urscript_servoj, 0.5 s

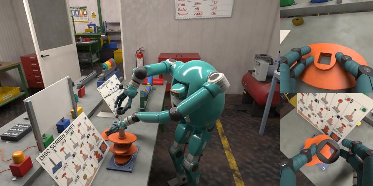R joints 102 14 -55 63 49 -92 148, 622 76 1096, 58 -2 -81, 6 -100 7, 45, tips 0 -27 145, 12 39 147, -12 32 148. L joints 69 3 -70 51 3 -31 147, 631 -172 806, 74 -45 -49, -58 -80 -15, 45, tips 0 27 147, 12 -39 147, -12 -32 149. Torso joints 477. Base. Camera 956 964 1580, -43 -82 -38, -88 47 -4
servoj([1.7754, 0.2505, -0.9592, 1.0946, 0.8575, -1.6117, 2.5784]) # right
rq_move(164) # right
set_thumb([0.000, -0.027, 0.145]) # right
set_index([0.012, 0.039, 0.147]) # right
set_middle([-0.012, 0.032, 0.148]) # right
servoj([1.2045, 0.0604, -1.2154, 0.8884, 0.0530, -0.5470, 2.5595]) # left
rq_move(163) # left
set_thumb([0.000, 0.027, 0.147]) # left
set_index([0.012, -0.039, 0.147]) # left
set_middle([-0.012, -0.032, 0.149]) # left
set_torso([0.477])
set_base([0.000, 0.000, 0.0000])

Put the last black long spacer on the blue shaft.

servoj([1.8303, 0.0830, -0.9670, 0.7957, 0.8216, -1.4842, 2.5100]) # right
rq_move(194) # right
set_thumb([0.000, -0.016, 0.142]) # right
set_middle([-0.012, 0.017, 0.145]) # right
servoj([1.2043, 0.0607, -1.2164, 0.8815, 0.0620, -0.5408, 2.5581]) # left
rq_move(193) # left
set_thumb([0.000, 0.018, 0.145]) # left
set_middle([-0.012, -0.019, 0.147]) # left
